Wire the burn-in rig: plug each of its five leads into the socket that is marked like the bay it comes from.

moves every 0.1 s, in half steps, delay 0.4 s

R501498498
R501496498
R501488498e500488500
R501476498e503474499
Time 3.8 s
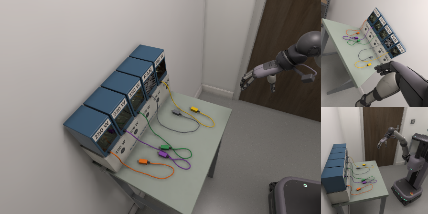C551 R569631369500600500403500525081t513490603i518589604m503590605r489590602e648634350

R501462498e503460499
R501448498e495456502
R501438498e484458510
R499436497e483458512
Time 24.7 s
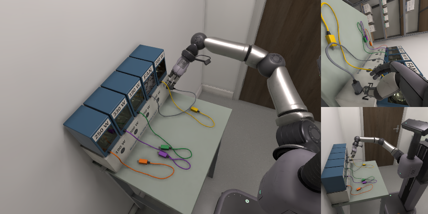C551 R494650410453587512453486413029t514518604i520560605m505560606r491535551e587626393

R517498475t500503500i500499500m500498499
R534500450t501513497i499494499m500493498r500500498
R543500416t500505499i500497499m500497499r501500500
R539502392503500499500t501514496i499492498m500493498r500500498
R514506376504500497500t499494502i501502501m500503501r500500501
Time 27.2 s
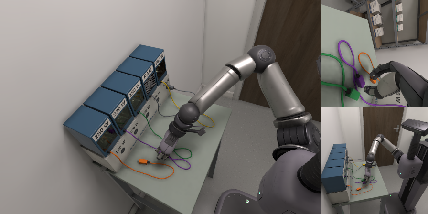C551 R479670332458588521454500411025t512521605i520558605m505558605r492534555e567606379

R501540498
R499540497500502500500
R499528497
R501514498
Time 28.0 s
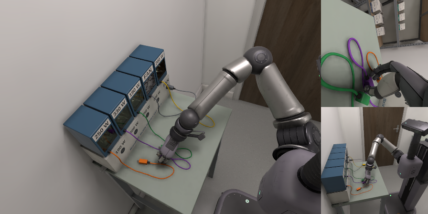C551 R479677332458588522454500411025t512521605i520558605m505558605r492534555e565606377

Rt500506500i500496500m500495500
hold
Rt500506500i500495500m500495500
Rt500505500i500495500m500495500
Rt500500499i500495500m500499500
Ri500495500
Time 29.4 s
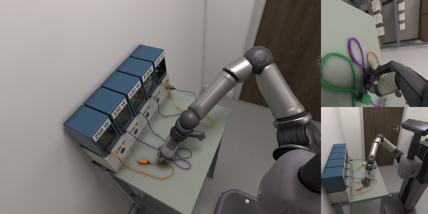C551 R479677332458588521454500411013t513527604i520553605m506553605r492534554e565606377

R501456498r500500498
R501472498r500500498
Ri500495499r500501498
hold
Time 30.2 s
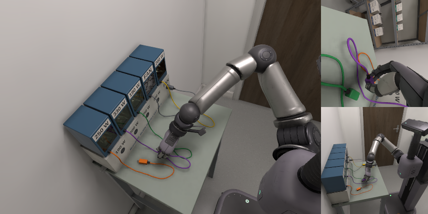C551 R479669332458588522454500411013t513528604i520553605m505553605r492534549e568606378

R503448504
R513426520
R524420541497500501500
R538436568494500504500e572538544
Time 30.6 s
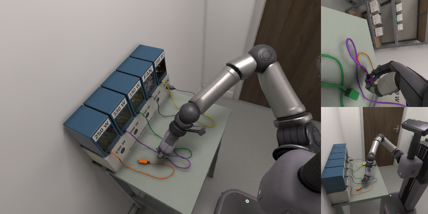C551 R479668332458588522454500411013t513527604i520553605m505553605r492535548e568606378

R551458592491500505500e585558553
R559482607491502505500e593572552
R563494613492502503500
R563498613494502504500
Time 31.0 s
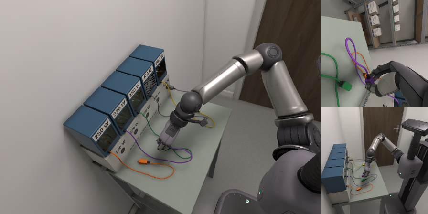C551 R482657337458588521454499411013t513527604i520553605m505553605r492536547e573606380

R561500612494502504500t501512497i499494498m500493498r500501499
R552506612491502505500t501513496i499493498m500493497
R537512612t501514496m499492497
R504526600495500502500t501512496i499494498m499493497
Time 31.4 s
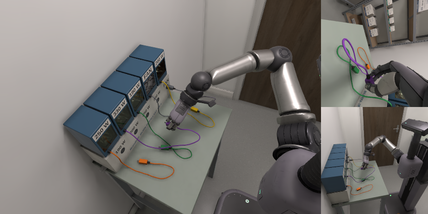C551 R491653355456588517453493412013t513527604i520553605m505553605r492536547e588617389

R475534583496500503500t501510497i499496498m499495498
R454540562
R449538544
R464526524
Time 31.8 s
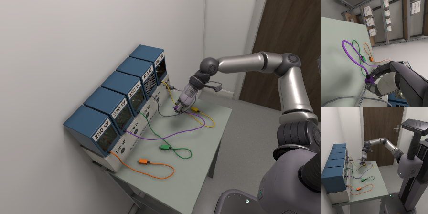C551 R499655374453588513453488413013t513527604i520552605m505552605r492537547e601628392

R480512508
hold
hold
hold
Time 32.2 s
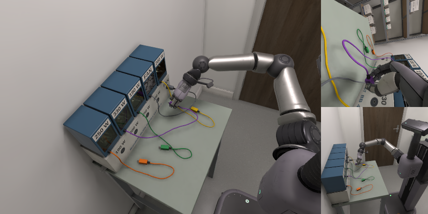C551 R492661385453587511453486413013t513527604i520553605m505553605r492537547e596629393

R483498507500496500500
R469498518502494501500
R456498525502490501500
R456498525502490501500
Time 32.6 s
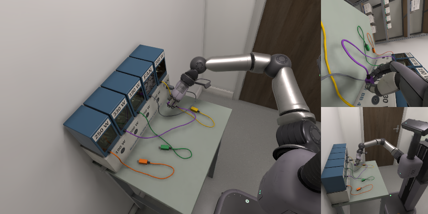C551 R491662386453587512453486413013t513527604i520553605m505553605r492537547e593628393

R463498520
R475498514
R482498509
R486498506
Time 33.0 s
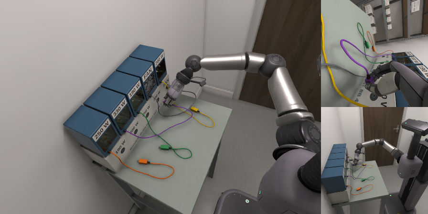C551 R486662389452587510456486411013t513527604i520553605m505553605r492537547e588627393

R491498505
R494500504t499510497i499494499m500494498
Rt498512497
Rt498513496i499493498m500493497
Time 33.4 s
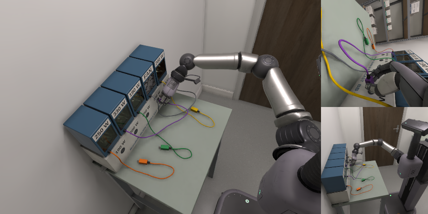C551 R481662391452587509458486410013t513527604i520553605m505552605r492537547e582627392

Rt498514495
hold
R495500502t500523490i498488496m499488495r500499501
R494500504t502535480i497481492m499482490
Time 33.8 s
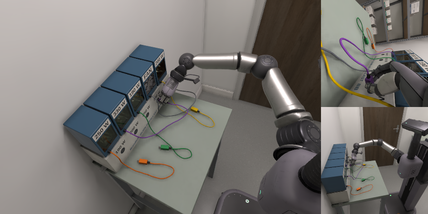C551 R481662392452587509459486410013t514528605i520553605m505552605r492537547e581627392

R493500505501500503500t503538478i497479491m499480489
Rt503537478
R491502509m502480489r500501500
R491502509t503536478
R488502510501500503500
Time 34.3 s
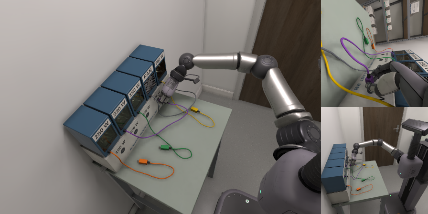C551 R481662392452587509459486410011t514529604i519553605m504552605r492536547e580627392

R485502513503500504500
R482504518
R479504521
R477506524502500501500t504537477m498480489r500500499
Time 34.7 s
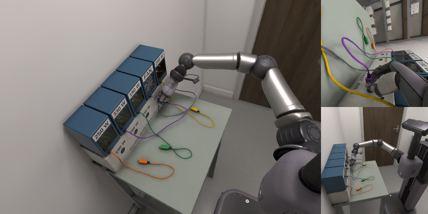C551 R480662392451587509459486410011t514530604i518553605m505552605r492536547e580627392

R473508527
R473508527
hold
R477510524
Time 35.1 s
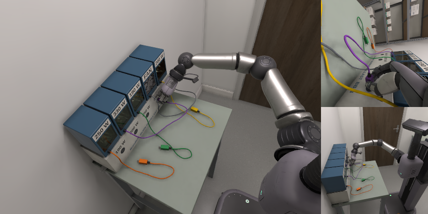C551 R480661393450586509461486409010t515530604i518554605m506552605r492537547e578628392

hold
hold
R477514524
R476518526
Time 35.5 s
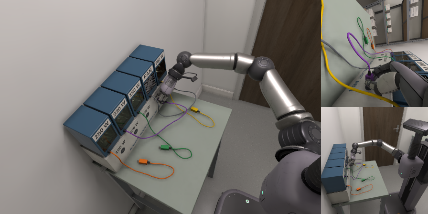C551 R479661393450586507463486408010t520532603i519556605m506553605r492536546e576628391

hold
R478518527
R481516526502508501500
hold
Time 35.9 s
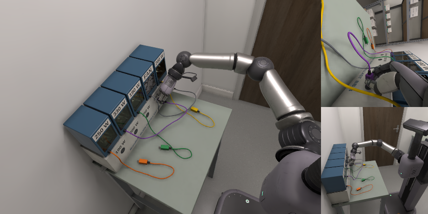C551 R479661394449586507463486408009t521533603i519556605m506554605r492536546e575628391

hold
hold
R481516526
R481518526
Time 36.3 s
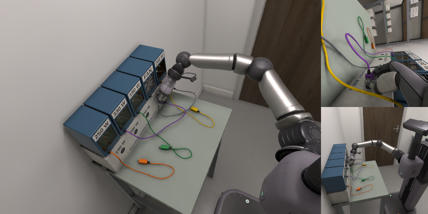C551 R478662394449586507463486408009t521534603i519557606m506554605r492536546e575628391

hold
hold
R488510514t499529482i498477491m498480490r500500501
R496500503t496513494i499487496m498489496r500499504
R498498499t493493501i501498499m500501500r500497506
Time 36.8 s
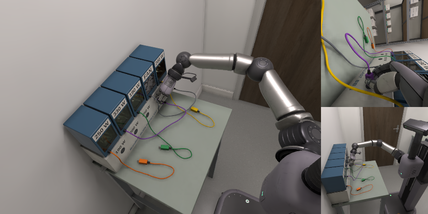C551 R478662394449586507463486408009t521534603i519557606m506554605r492536546e575628391

R502492496t493486502i501503500m501506501r500498506
R514478485499512497500t492485501i501504500m501506500r500499505
R528460471496518494500m500505500
R528438469496516494500t498496500m500502500r500500502
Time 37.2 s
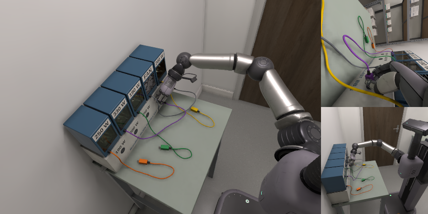C551 R478662394449586508462486408011t520532603i519557606m505554605r492536549e576628392

R520428478i500499500e520480496
R510446489499504497500t501501500i500499500m500499500e506486496
Rt501501500
hold
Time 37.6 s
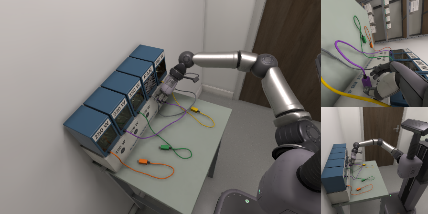C551 R481658392451587511455486412030t512518604i520560605m506560605r492534555e581626392

hold
hold
R521498475
R543500450
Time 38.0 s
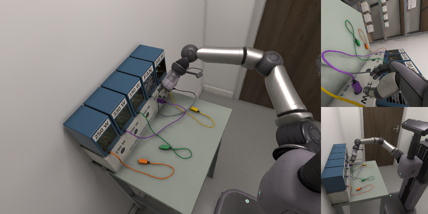C551 R483650390453587511453486413029t513518604i520559605m505560605r492534555e584623391

R552504416500494500500
R543510390500486500500
R516518372500478500500
R487524367500472500500
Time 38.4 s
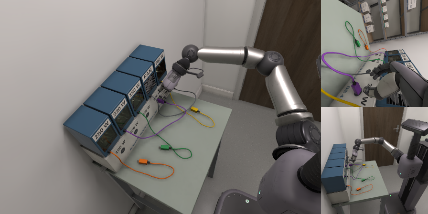C551 R484650388453588512453486413029t513518604i520559605m505560605r492534555e585623391

R468528366500470500500
R460532369500468500500
R462546379500472500500
R467564395500474500500
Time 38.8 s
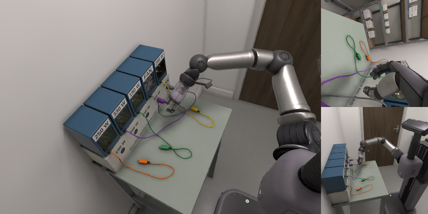C551 R490652370452587508460486409029t513519604i520559605m505560605r492534555e592623392

R478576427500482500500e445522498
R488578456
R494556479
R498530490
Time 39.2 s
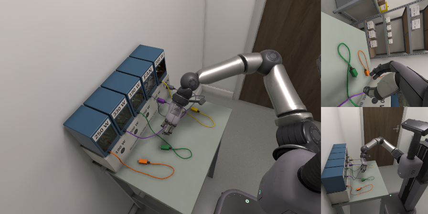C551 R484659348452587500476487404029t513519604i520559605m505560605r492534555e581620390

hold
R501502498
hold
hold
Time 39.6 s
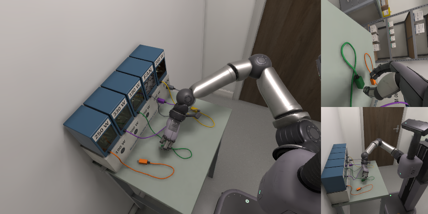C551 R482670341452587497482487403029t513519604i520559605m505560605r492534555e574623390

hold
R499514497500498500500
R499528497
R499538497
R499538497500498500500
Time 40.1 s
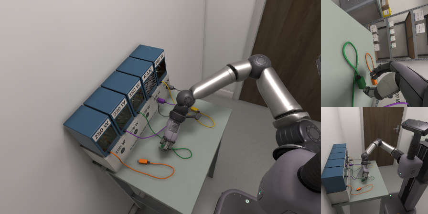C551 R482671341451587497482487403029t513519604i520559605m505560605r492534555e573624390

R501528498
hold
hold
R499504497
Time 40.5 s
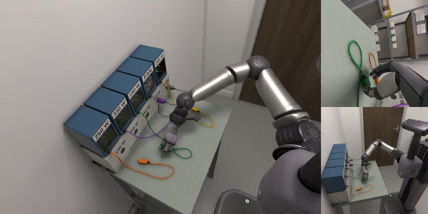C551 R482675341452587496483486402029t513519604i520559605m505560605r492534555e573625390

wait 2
Rt501504500i500495500m500495500
hold
Ri500495500m500495500
Rt502504500i500494500m500495500
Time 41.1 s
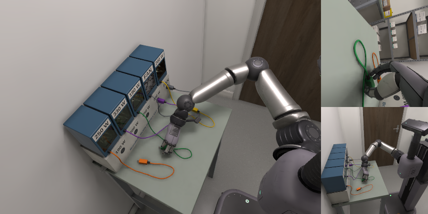C551 R482678341451587496484487402028t512519604i520559605m505560605r492534555e572627390

Ri500495500m500495500
Rt501504500i500494500m500495500
Rt501501500i500493499m500497500
Rt501499500i500493499m500500499
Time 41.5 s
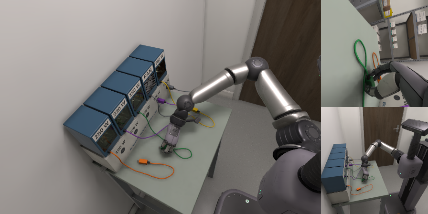C551 R482678341451587496484487402020t511522604i520554605m505555605r492534555e572627390

Rt501501500i500496499m500498499
Rt501508499i499496499m500496499
Rt501514497i499494498m499494498r500500497
Rt502517495i498493497m499493497
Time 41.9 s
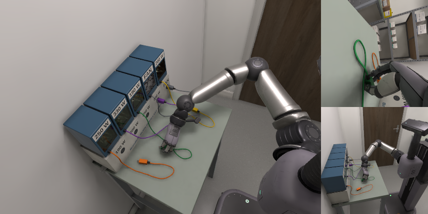C551 R482678340451587496484486402015t512523605i520550606m506551606r492534555e572627390

R500488500t502515495i498492497
R500458500t502515495i498491497m500491497r500500498
R497422496500502500500t501513496i499492497m500492497r500500498
R497396492t501511497i499493498m500494498r500500498
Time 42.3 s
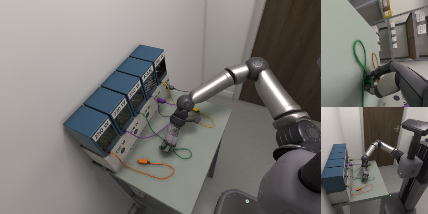C551 R482678341451587496484486402013t512524605i520550606m505550605r492534554e572627390

R491392473500508500500r500500498
R477402447500520500500r500500498
R459428415500532500500i499494498r500501498
R445462395500540500500
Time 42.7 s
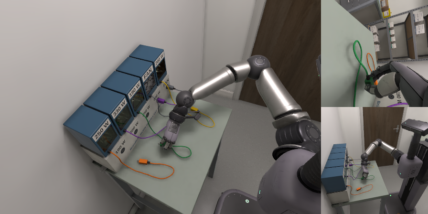C551 R481670341452587496483486402012t512524604i520549606m506549606r492534551e573625390

R430496401500540500500
R416522430500534500500t501513497i499493498m499493497r500501499
R412538470499524502500t501515496
R416544503499514502500t501516495i499492497m499492496r500501499
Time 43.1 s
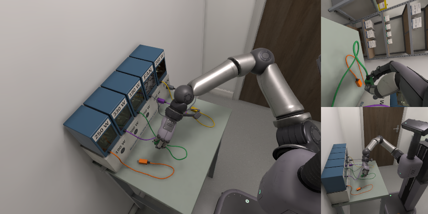C551 R477655332452588502471486405013t512524604i520549606m506550606r492535549e571613384

R436538517
R464524514
Rt501514496i498494498m500493497
R498502499502500501500t501512497i498495499m500494498
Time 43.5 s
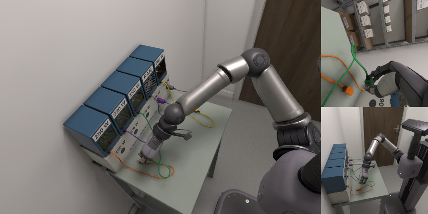C551 R463658321453588511454486412013t512524605i520549606m505549606r492536548e558601370

hold
Ri499494498
hold
R492498503
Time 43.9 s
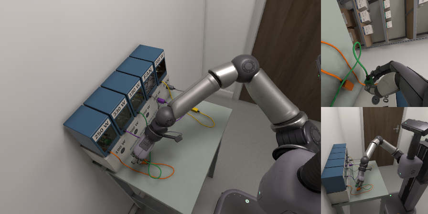C551 R457662324453588511453486413012t512524605i520549606m505549605r492536547e552606368

R475498510500496500500
R460498518
R454498522500494500500
R459498520
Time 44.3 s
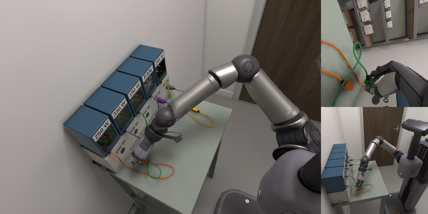C551 R457663324453587512453486413013t512524605i520549606m505549606r492536547e552606368

R470498516
R479498512501498503500
R482498509501500503500
R488498507
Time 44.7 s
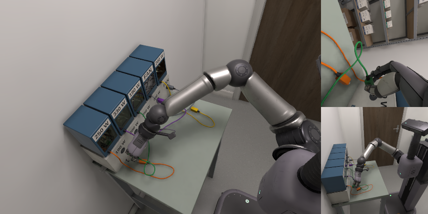C551 R451662327453588510455486412013t512524605i520549606m505549606r492536547e548611369

hold
Rt499514496i499493498m500493497
Rt498516495m499492496
Ri498492497m499492496
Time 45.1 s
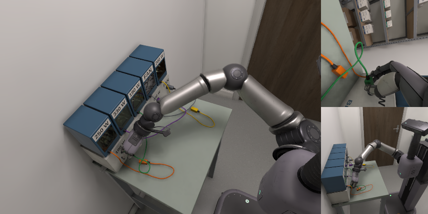C551 R447662329452587510456486411013t513524605i520549606m505549606r492536547e545615369

hold
Rt499520493i497490496m500490495
R493502505t501532485i496484493m499484491
R493502505501500503500t503540477i496479490m498480487
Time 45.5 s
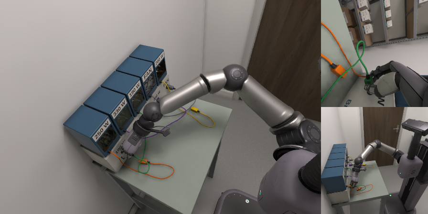C551 R447662329452587510456486411012t514524605i521549606m505549606r492536547e545615369

R492502507501498503500
R491502509i498477489m498480487
R490502511501498503500
R488502512503498504500m498479487
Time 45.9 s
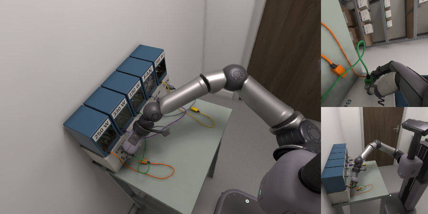C551 R447662329452587510456486411011t514525604i518549606m506549605r492536547e545615369

R485502517503496504500
R484502519502496505500
R480504523
R476506526
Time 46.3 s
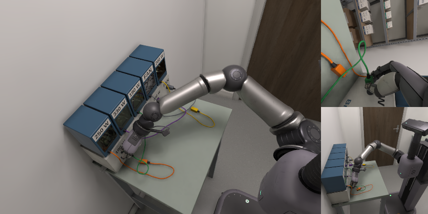C551 R446662329451587510458486410010t514526604i519550606m505549605r492536547e545616369

R472506529t504538477i496476488m498480488
R471506532
hold
hold
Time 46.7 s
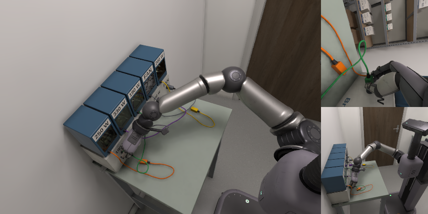C551 R446662330450586508461486409010t515527604i519550606m505549605r492536547e544618370

hold
hold
R489504513t500521492i497487495m498489495
R496500503t500499500i500499500m500499500
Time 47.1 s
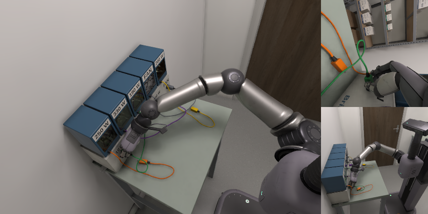C551 R444662331449586508461486409010t517528604i522551606m507550605r492536547e543620370

R498500499t500498500i500501500m500501500
R504496495t500498500i499502500m500502500
R517480488500508496500t499497499i499503499m500503499
R530458479497516492500t498493500i499508499m500507499r500499502e523450489
R530436479t496493501i499508499m499508500r500499504
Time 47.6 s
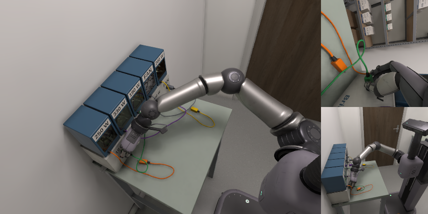C551 R444662331449586508461486409011t517527604i522551606m507551605r492536547e543619370

R521426484497510496500t496496501i499505499m498505500r500499504
R511444492i499501500r500499505
Rt498500500i499499500r500499504
Rr500499503
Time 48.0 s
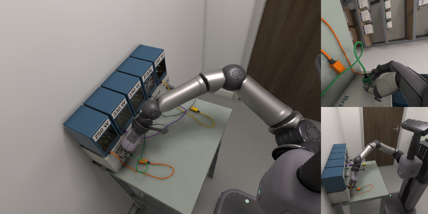C551 R446660330451586510457486411020t517523603i521556606m507555605r492536548e546614369

hold
R501498498r500500501
hold
R515498492
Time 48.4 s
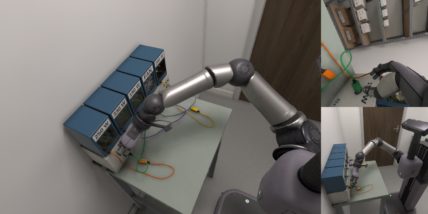C551 R449650328453587511453486413029t514519604i520560605m506560605r492534553e549609368

R542500478
R568504471502492501500
R590510471502480501500
R588518481501470498500
R572528495501462498500
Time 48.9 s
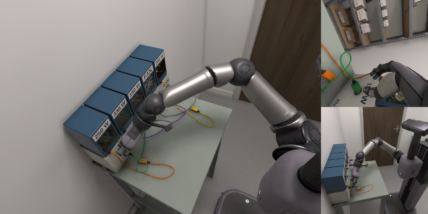C551 R450650327453587511453486413029t513519604i520560605m506560605r492534555e549608368

R548540506501462498500
R530556511500466500500
R518554509498476499500
R510536503
